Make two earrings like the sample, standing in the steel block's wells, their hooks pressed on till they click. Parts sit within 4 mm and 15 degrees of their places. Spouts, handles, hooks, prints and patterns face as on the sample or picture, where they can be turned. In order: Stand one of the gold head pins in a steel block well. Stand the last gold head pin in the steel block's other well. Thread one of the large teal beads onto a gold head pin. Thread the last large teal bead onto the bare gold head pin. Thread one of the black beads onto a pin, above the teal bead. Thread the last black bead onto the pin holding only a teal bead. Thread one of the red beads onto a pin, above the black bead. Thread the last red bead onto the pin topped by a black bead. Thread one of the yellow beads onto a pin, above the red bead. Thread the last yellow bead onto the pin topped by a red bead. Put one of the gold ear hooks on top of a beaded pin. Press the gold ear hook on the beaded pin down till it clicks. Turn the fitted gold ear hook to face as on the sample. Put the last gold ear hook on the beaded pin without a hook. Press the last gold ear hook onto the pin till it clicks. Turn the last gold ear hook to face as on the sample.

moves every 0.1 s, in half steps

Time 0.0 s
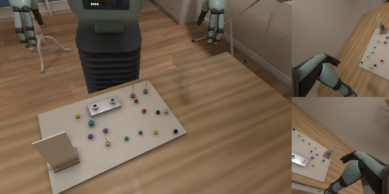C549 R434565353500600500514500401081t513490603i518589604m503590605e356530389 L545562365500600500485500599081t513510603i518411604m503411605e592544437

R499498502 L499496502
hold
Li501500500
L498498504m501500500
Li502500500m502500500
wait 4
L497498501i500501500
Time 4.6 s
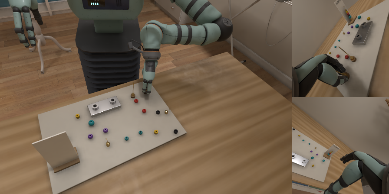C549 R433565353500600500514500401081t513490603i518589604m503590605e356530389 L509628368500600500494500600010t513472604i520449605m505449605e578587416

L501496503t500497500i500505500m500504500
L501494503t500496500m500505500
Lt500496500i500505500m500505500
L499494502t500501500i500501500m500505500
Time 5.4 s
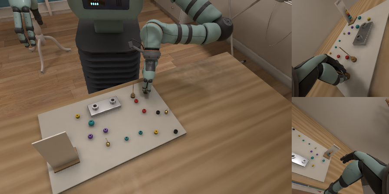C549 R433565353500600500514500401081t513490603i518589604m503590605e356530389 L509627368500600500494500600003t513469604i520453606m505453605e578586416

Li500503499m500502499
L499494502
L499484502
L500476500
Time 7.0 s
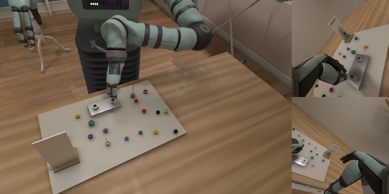C549 R433565353500600500514500401081t513490603i518589604m503590605e356530389 L480617351500600500494500600003t513469604i521454605m505454605e551582392

hold
hold
L501498503
hold
hold
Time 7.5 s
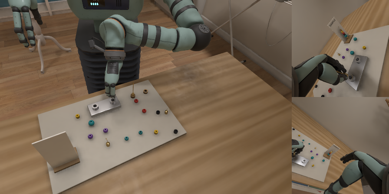C549 R433564353500600500514500401081t513490603i518589604m503590605e356530389 L479617351500600500494500600003t513469604i521454605m505454605e550582391

L503508504
L503518504
L502520501
L502518501
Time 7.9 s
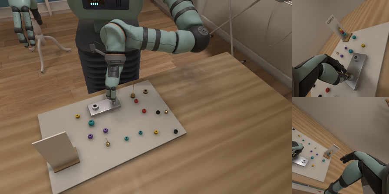C549 R433564353500600500514500401081t513490603i518589604m503590605e356530389 L479621351500600500494500600002t513469604i521454605m505454605e550585392

L501512503
L501508503
L501504503t500498499m500501500
Lt499499500
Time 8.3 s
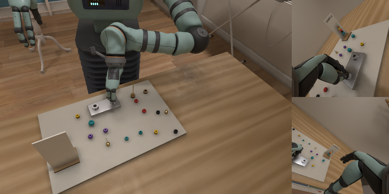C549 R433564353500600500514500401081t513490603i518589604m503590605e356530389 L479623351500600500494500600000t514465603i520456604m505456604e550586393

hold
hold
Lt500501500i500499500m500499500
L501500503t500505501i500495501m500495501
Lt500509501i501491501m500491501
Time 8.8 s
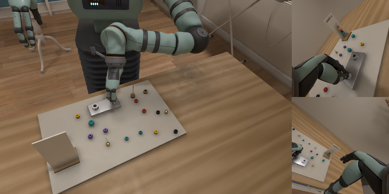C549 R433564353500600500514500401081t513490603i518589604m503590605e356530389 L479623351500600500494500600000t513466604i520455604m505455604e550586393

Lt500510501i501490501m500490501
Lt500509500i500492500
Lt500504500
hold
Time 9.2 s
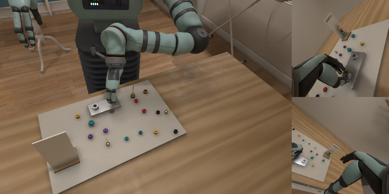C549 R433565353500600500514500401081t513490603i518589604m503590605e356530389 L479623351500600500494500600019t513477604i520445605m505445605e550586393

L501494503500502500500t500502500i500498500m500498500
L502482501500506500500
L508466502500512500500
L530448499500520500500
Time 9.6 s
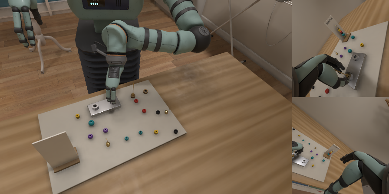C549 R433565353500600500514500401081t513490603i518589604m503590605e356530389 L480620351500600500499500600022t513478604i520443605m505443605e552584393

L550434498500528500500
L557424505500534500500
L557424516500538500500
L544430532500536500500
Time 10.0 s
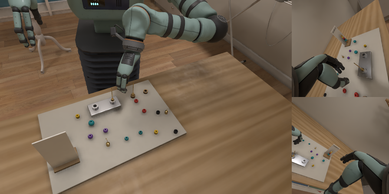C549 R433564353500600500514500401081t513490603i518589604m503590605e356530389 L491604351500600500524500597023t513478604i520443605m505443605e566576399

L529446545500534500500
L518480542500534500500e534508532
L509518531502536501500
L506550520502536501500
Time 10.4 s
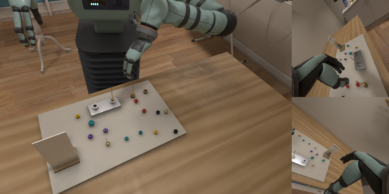C549 R433565353500600500514500401081t513490603i518589604m503590605e356530389 L496600360500600499549500587023t513478604i520443605m505443605e574576406

L505568513500536500500
L504574511500534500500
L501570507500528500500
L500550504500520500500
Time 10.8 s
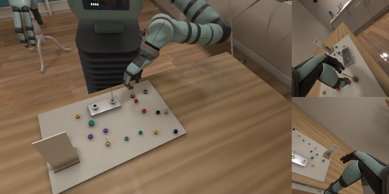C549 R433564353500600500514500401081t513490603i518589604m503590605e356530389 L497616361500600500569500572023t513478604i520443605m505443605e576588414

L498526504500512500500
L499510502
hold
hold
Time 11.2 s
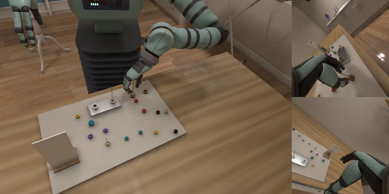C549 R433564353500600500514500401081t513490603i518589604m503590605e356530389 L497620362500600500573500569023t513478604i520443605m505443605e575591415

hold
hold
L499512502t500498500m500501500
L499526502t500494499i500502500m500503499
L499528502t500497500m500502500
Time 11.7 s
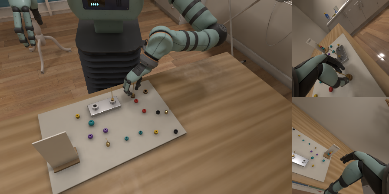C549 R433564353500600500514500401081t513490603i518589604m503590605e356530389 L496624362500600500573500569019t513476604i520444605m505445605e575593416

L500524500i500501500
L499518502t500497500i500501500m500502500
L499510502i500504500m500504500
Lt500496500m500505500
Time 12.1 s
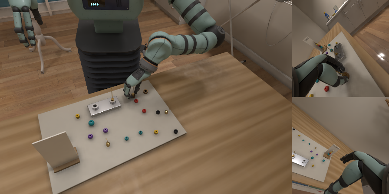C549 R433564353500600500514500401081t513490603i518589604m503590605e356530389 L496628361500600500573500569013t513473604i520447605m505448605e574595417

Lt500496500i500505500m500505500
Li500505500m500505500
Lt500496500i500505500m500505500
L499494502t500501500i500505500m500501500
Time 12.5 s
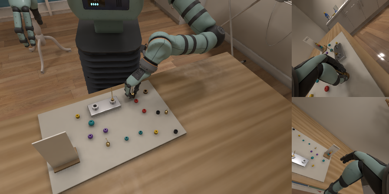C549 R433564353500600500514500401081t513490603i518589604m503590605e356530389 L496628361500600500573500569006t513470605i520452605m506452606e574595417

Li500505500m500500499
L501494503i500506500
L501494503t500495499i499501499m500503499
Lt500494499i499500499
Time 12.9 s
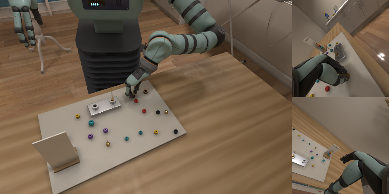C549 R433564353500600500514500401081t513490603i518589604m503590605e356530389 L496627361500600500573500569004t513471604i520456606m506453605e574595417

L499496502
Li499501499m500503499e496506500
hold
hold
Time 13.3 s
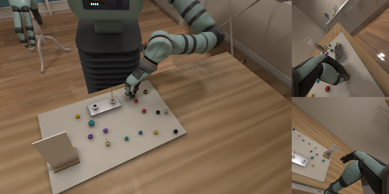C549 R433564353500600500514500401081t513490603i518589604m503590605e356530389 L496627361500600500573500569004t513470605i519455605m506453605e574596417

L501486503
L498474504
L483472507
L463474511
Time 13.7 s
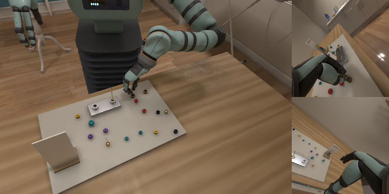C549 R433564353500600500514500401081t513490603i518589604m503590605e356530389 L494623362500600500573500569003t513470605i519455605m506453605e574594415

L438480519
L416484522
L411486504
L417486478
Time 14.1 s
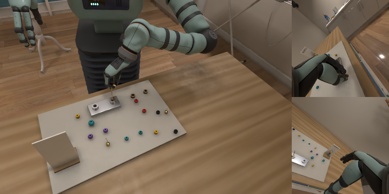C549 R433564353500600500514500401081t513490603i518589604m503590605e356530389 L476620364500600500573500569003t513470605i519455605m506453605e563594405

L434486448i500501500m499503499e428498452
L451486427t500495499e433494459
L465488425
L479490434t500495499m500503499
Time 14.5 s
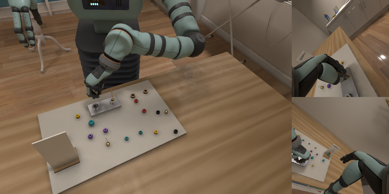C549 R433565353500600500514500401081t513490603i518589604m503590605e356530389 L466618348500600501573499569001t513468604i520455605m505454605e549592395

L490492453i500502499m500504498
L497494474
L501494489t499497499i500501500
hold
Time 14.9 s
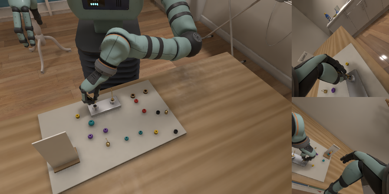C549 R433564353500600500514500401081t513490603i518589604m503590605e356530389 L464617343500600500573500569000t513468605i520456605m505454605e545590393

hold
hold
hold
L503506499
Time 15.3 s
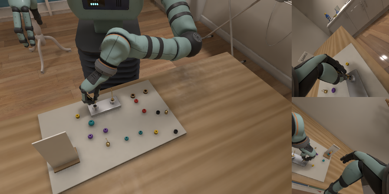C549 R433564353500600500514500401081t513490603i518589604m503590605e356530389 L464617343500600500573500569001t513468605i520456605m505454605e545590393

L502516496
L501518498
L501516503
L501512503
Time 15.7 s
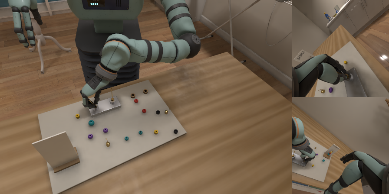C549 R433565353500600500514500401081t513490603i518589604m503590605e356530389 L464622342500600500573500569000t513468604i520456605m505454605e544593394

L501508503
hold
hold
hold
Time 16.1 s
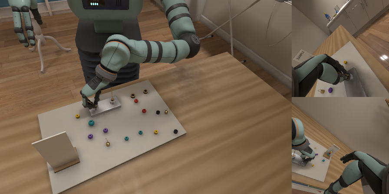C549 R433564353500600500514500401081t513490603i518589604m503590605e356530389 L464622342500600499573501569001t513468604i520456605m505454605e544593394

L503500504
L503498504m500503499
L503498504t500499500m500501500
Lt500501500i500499500m500499500
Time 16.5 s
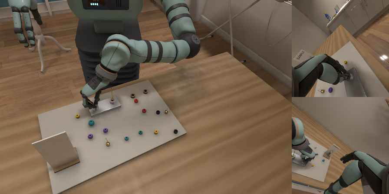C549 R433565353500600500514500401081t513490603i518589604m503590605e356530389 L464622342500600500573500569001t513468605i520455605m505453605e544593394

L503498504t500502500
Lt500503500i500498500m500498500
Lt500503500i500497500m500497500
Lt500506500i500492500m500493500
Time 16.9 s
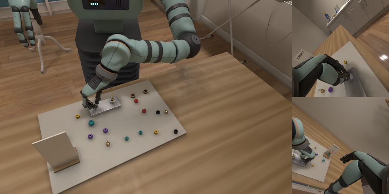C549 R433564353500600500514500401081t513490603i518589604m503590605e356530389 L465622342500600500573500569007t513471605i520453605m505451605e545593394

Lt500506500i500489500m500491500
Li500492500m500494500
Li500496500m500498500
Li500500501
L501496503i500501500
hold
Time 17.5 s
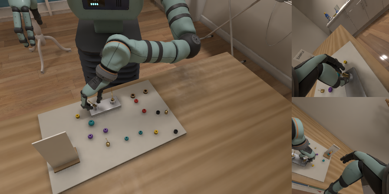C549 R433564353500600500514500401081t513490603i518589604m503590605e356530389 L465622342500600500573500569019t513476605i520445606m505445605e545593394

L503498504
hold
hold
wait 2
L500500504
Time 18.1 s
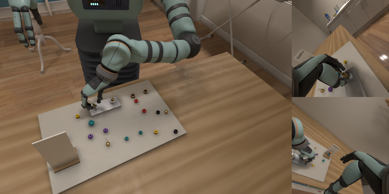C549 R433564353500600500514500401081t513490603i518589604m503590605e356530389 L465622342500600500573500569019t513476605i520445605m505445605e545593394

L502502505
L503502504
L501502503
hold
